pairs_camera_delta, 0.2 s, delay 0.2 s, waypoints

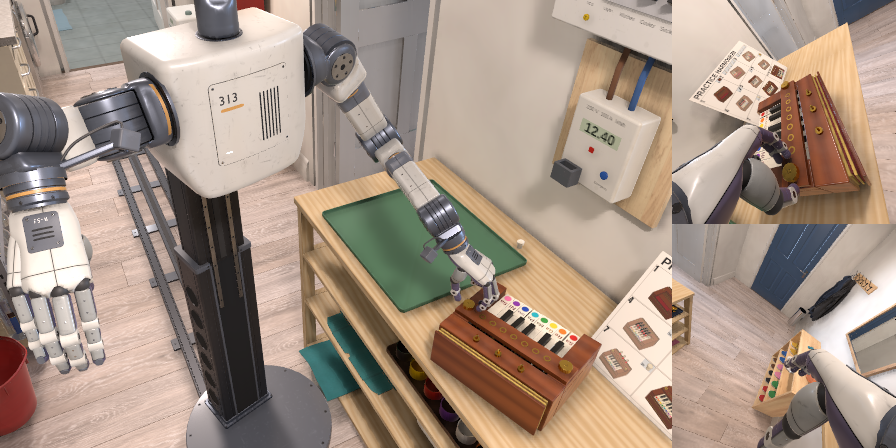R -283 108 639, 0 79 61, 37 57 -73, 96, tips 15 -12 123, 21 106 124, 4 106 125, -13 107 122, -28 104 102. L 302 173 1264, 0 79 62, -89 -29 36, 37, tips 15 -21 124, 23 -72 125, 6 -73 125, -10 -40 64, -21 -39 58. Base. Camera 1056, 0 -79 -61

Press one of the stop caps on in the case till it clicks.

R: position x=+0 y=-1 z=+0 rotation rx=+0.0 ry=-0.5 rz=-0.2 thumb thumb_x=+0 thumb_y=+0 thumb_z=+0 | L: position x=+10 y=-50 z=-1 grip=+1 thumb thumb_x=+0 thumb_y=+0 thumb_z=+0 index index_x=+0 index_y=-1 index_z=+0 middle middle_x=+0 middle_y=+0 middle_z=+0 ring ring_x=+0 ring_y=+0 ring_z=+1 little little_x=+0 little_y=+0 little_z=+0
